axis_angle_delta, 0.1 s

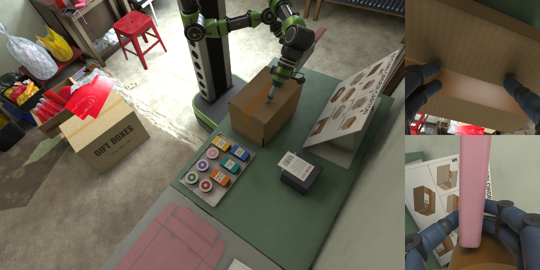R 533 64 211, 99 9 -4, 5 -7 100, 16, tips 0 -18 145, 12 17 146, -12 13 145. L 580 -246 211, -22 -4 -98, 33 -94 -3, 72, tips 0 45 145, 12 -45 146, -12 -43 147. Base. Camera 978 -821 1007, -49 26 -84, 66 73 -16

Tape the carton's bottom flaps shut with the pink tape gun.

right position: 0.2 -2.0 2.9; rotation: 0.99 0.11 0.00 9.4; gripper: 0.0; thumb: 0.0 3.2 -1.8; index: 0.0 -2.6 -1.2; middle: 0.0 -2.1 -0.9
left position: -0.2 0.2 -0.9; rotation: 0.73 0.68 -0.10 0.8; gripper: 7.9; thumb: 0.0 0.2 0.0; index: 0.0 -0.8 0.0; middle: 0.0 0.0 0.0
base: 0.0 0.0 0.0
